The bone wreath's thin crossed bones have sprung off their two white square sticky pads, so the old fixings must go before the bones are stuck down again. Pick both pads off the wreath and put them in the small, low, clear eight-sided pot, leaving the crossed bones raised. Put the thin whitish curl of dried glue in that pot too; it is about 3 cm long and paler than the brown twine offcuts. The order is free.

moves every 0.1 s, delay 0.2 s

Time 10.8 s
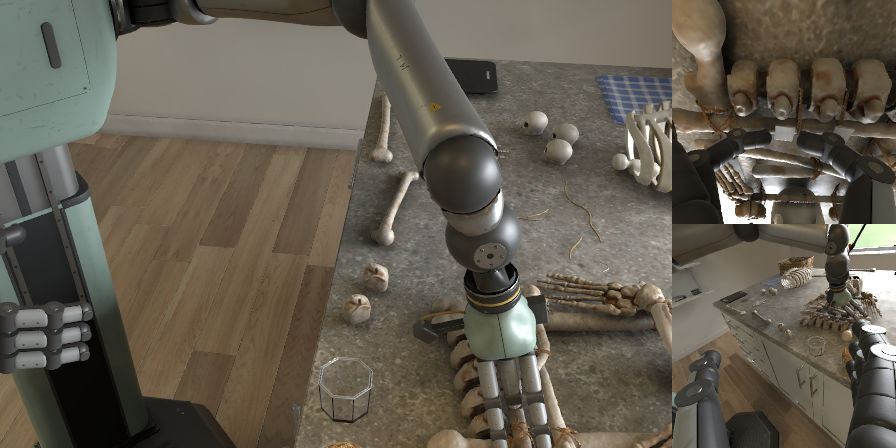C537 R434603369575524561561510421126t500425645i523574647m500574647r477574647e317616356 L553667391526597498505501600022t500521629i523397629m500481631r477397629e511570458

hold
hold
Lt500498500m500502500
Lt500495500m500505500
hold
Lt500496500m500505500
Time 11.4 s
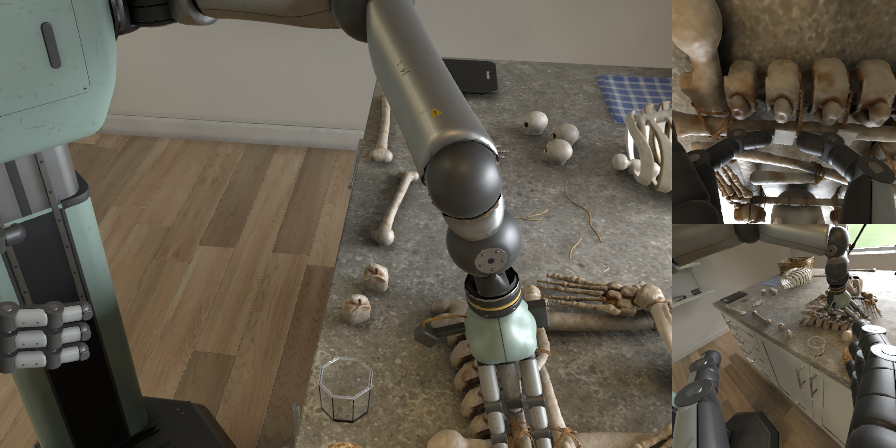C537 R434603369575524561561510421126t500425645i523574647m500574647r477574647e317616356 L554668391526597498505501600021t500520629i523397629m500482631r477397629e511571458

Lt500497500m500505500
Lt500501499m500502499
Lt500499498i500504503m500505497r500504503
Lt500497497i500506505m500507495r500506505
Lt500496497i500506505r500506505
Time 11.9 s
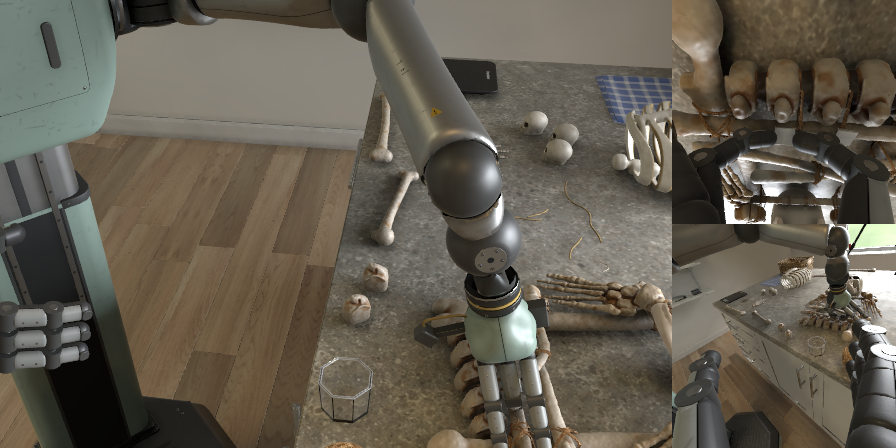C537 R434603369575524561561510421126t500425645i523574647m500574647r477574647e317616356 L554668391526597498505501600014t500517629i523397629m500486631r477397629e511571458

L499498501t500494498i500506505m500508497r500506505
Li500506505m500507497r500506505
L499497501i500507505r500507505
L498497501t500494497i500507504m500508496r500507504
L498495501i500507504r500507504e497497495
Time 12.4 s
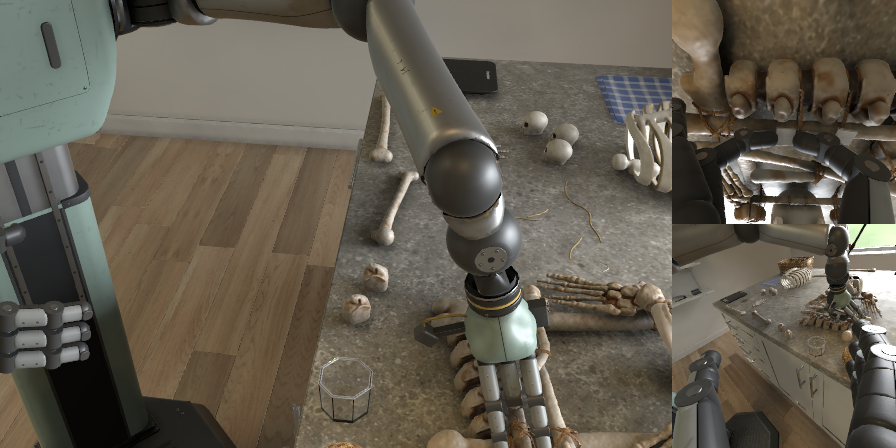C537 R434603369575524561561510421126t500425645i523574647m500574647r477574647e317616356 L554667391526597498505501600013t500517629i523406636m500487630r477406636e511571458

L498492502i500507504r500507504e498495498
L496487502i500507504r500507504e498492498
L495486502i500507504r500507504e499493500
L497490501i500506503r500506503
hold
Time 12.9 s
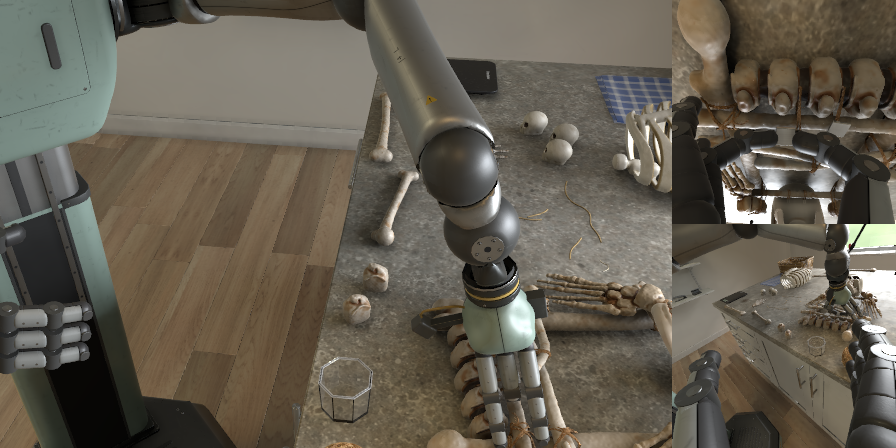C537 R434603369575524561561510421126t500425645i523574647m500574647r477574647e317616355 L552663391526597498505501600012t500517629i523417643m500487630r477417643e511567459

hold
hold
hold
hold
L499499502
L500499503
